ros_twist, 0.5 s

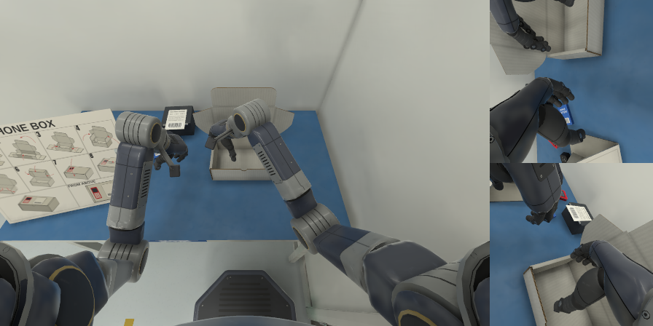R 526 72 924, 0 0 -100, 74 67 0, 86, tips 15 -4 124, 21 97 125, 4 97 125, -13 97 121, -28 98 106. L 472 243 924, 2 51 -86, -72 61 34, 59, tips 15 -10 124, 21 -84 126, 4 -84 125, -12 -84 122, -28 -86 109. Base. Head 0 55. Camera 106 1 1445, 57 0 -82, 0 -100 0

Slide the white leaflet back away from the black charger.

right_twist: {linear: {x: -0.003, y: 0.117, z: -0.003}, angular: {x: 0.00, y: -0.02, z: -0.53}}
right_gripper: {position: 0.087}
right_thumb: {thumb_x: 0.000, thumb_y: 0.000, thumb_z: 0.000}
right_index: {index_x: 0.000, index_y: 0.000, index_z: 0.000}
right_middle: {middle_x: 0.000, middle_y: 0.000, middle_z: 0.000}
right_ring: {ring_x: 0.000, ring_y: 0.000, ring_z: 0.000}
right_little: {little_x: 0.000, little_y: 0.000, little_z: 0.000}
left_twist: {linear: {x: -0.032, y: 0.112, z: -0.079}, angular: {x: 0.51, y: -0.24, z: 0.78}}
left_gripper: {position: 0.070}
left_thumb: {thumb_x: 0.000, thumb_y: 0.003, thumb_z: 0.000}
left_index: {index_x: 0.000, index_y: -0.004, index_z: 0.000}
left_middle: {middle_x: 0.000, middle_y: -0.002, middle_z: 0.000}
left_ring: {ring_x: 0.000, ring_y: -0.001, ring_z: 0.000}
left_little: {little_x: 0.000, little_y: -0.006, little_z: 0.000}
cmd_vel: {linear: {x: 0.000, y: 0.000}, angular: {z: 0.000}}
head: {pan: 0.00, tilt: 0.00}
